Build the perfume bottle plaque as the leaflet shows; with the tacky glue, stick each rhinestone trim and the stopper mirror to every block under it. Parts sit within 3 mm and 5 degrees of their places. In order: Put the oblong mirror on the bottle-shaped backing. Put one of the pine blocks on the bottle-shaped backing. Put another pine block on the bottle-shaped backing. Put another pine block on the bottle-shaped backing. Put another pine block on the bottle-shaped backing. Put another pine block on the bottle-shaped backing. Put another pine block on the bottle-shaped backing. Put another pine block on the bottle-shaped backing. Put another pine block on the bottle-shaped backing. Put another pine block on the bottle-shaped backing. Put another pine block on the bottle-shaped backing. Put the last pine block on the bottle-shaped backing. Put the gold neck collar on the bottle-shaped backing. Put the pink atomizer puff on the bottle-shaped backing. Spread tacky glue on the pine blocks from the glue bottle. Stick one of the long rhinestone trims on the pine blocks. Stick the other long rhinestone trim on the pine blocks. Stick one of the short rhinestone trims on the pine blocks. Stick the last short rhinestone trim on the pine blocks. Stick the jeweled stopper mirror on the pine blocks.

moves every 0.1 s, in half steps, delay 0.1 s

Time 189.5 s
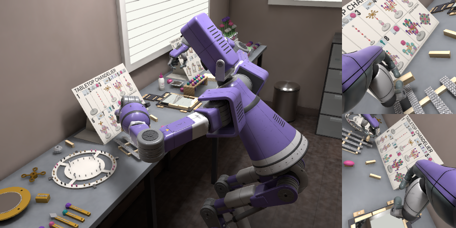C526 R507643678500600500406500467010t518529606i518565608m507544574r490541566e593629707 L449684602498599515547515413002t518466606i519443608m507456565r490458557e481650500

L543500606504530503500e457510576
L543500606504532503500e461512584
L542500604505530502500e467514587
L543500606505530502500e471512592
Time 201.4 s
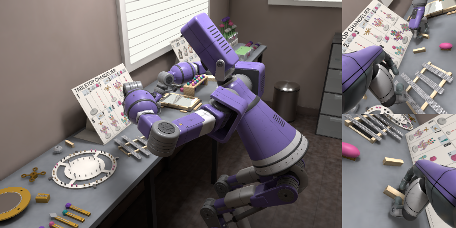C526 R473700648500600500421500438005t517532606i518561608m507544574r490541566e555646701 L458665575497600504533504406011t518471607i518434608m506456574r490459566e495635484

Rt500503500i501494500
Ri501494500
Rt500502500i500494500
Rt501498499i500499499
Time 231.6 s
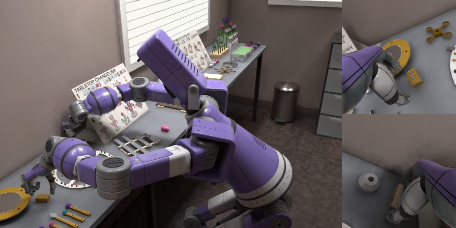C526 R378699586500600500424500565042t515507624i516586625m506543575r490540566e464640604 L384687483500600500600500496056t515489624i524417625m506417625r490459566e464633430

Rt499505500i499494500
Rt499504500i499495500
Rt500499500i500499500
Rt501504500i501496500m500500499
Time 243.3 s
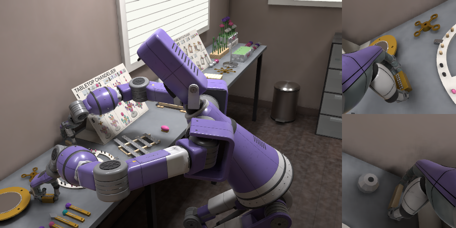C526 R378699586500600500424500565037t515511624i515582626m506544564r490542558e464640603 L386698488500600501600500493040t515482625i524427626m506427625r490459563e462637432

hold
R500498500 Lt500491499r500500497
R500490500 L500492500
R502480500 L500478500500502500500
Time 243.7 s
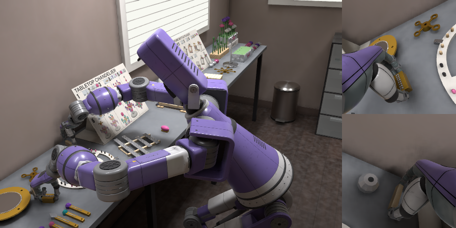C526 R378698586500600500424500565037t515511624i515582626m506544564r490542558e464640604 L386698488500600501600500493040t515482625i523428625m506428626r490459560e462637432

R506470497 L506458497500506500500r500499498
R513464491 L516442494500514500500
R535458472 L533424491500526500500
R560460456e519466528 L553420487500538500500r500499498
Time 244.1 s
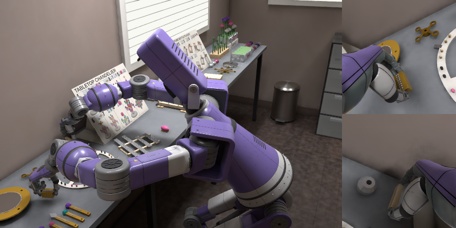C526 R380691584500600500424500565037t515511624i515582626m506544564r490542558e465636606 L388688488500600501599500485040t515483625i523428625m506428626r490458557e466633428

R577462448e519464530 L574432479500542500500e553480441
R589468449e521470530 L590450473500544500500e562490440
R594470453e521474526 L598462474500542498500e569500441
R594474457500498498500e518478522 L600466474500542498500e567510447
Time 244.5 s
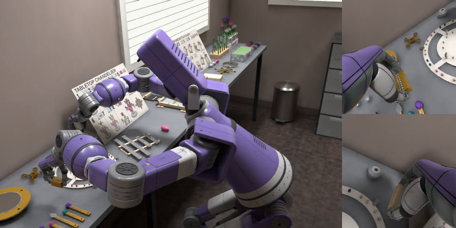C526 R397684573499600500424499565037t515511624i515582626m506544564r490542558e470629612 L405674483499600500589501455040t515483625i523428625m506428626r490458556e479631415

R593472469500492498500e525478530 L602466472500542498500e572510451
R583472488500482498500e532484539 L598470472500540498500
R571476503500464496500e545488554 L588474477500536498500
R554480517500448496500 L571478481500530498500
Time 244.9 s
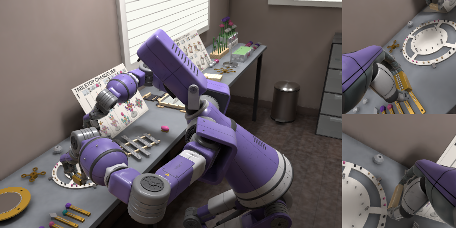C526 R418677568499600500415499552037t515511624i515582626m506544564r490542558e477625621 L428667477499600500570501429040t515483625i523428625m506428626r490458556e494633405

R547482528500440498500 L541488490500518496500
R543480534498440498500
R544480538498438498500 L502500500500502498500
R544480540500438498500e590512560
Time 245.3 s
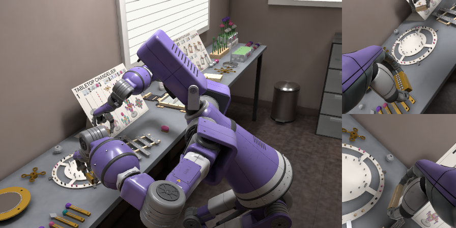C526 R428673575500600500400500510037t515511624i515582626m506544564r490542558e494628637 L434665476500600500564500423040t515483625i523428625m506428626r490458556e498634404

R544478540500438500500
R544478540500440500500
R544480540500440498500
R542480540498440498500
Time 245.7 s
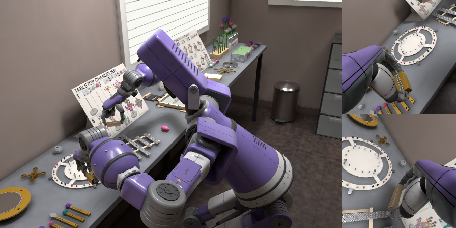C526 R438668584500600501407500464037t515511624i515582626m506544564r490542558e512632646 L434665476500600500564500423040t515483625i523428625m506428626r490458556e498634404

R538482535498446498500
R533486529500454500500
R518492516500474500500
hold
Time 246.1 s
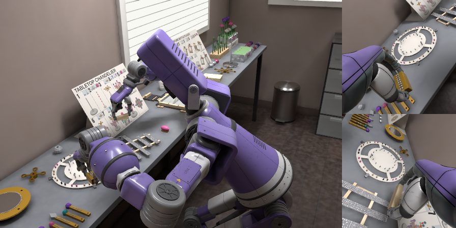C526 R444665590499600500422499437037t515511624i515582626m506544564r490542558e520635649 L434665476500600500564500423040t515483625i523428625m506428626r490458556e498634404

hold
hold
B500498498
B498494494
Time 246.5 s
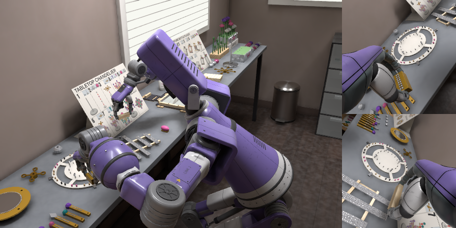C526 R444665590500600500423500436037t515511624i515582626m506544564r490542558e520635649 L434665476500600500564500423040t515483625i523428625m506428626r490458556e497634404

B497488488
B495481481
B493475475
B492471471
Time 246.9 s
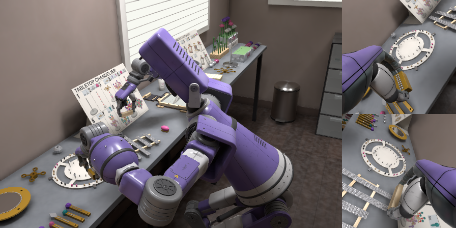C526 R451665603500600500420500440037t515511624i515582626m506544564r490542558e530635658 L434665490500600500559500420040t515483625i523428625m506428626r490458556e494634415

B492469468
B491467466
B490466465
B491467466
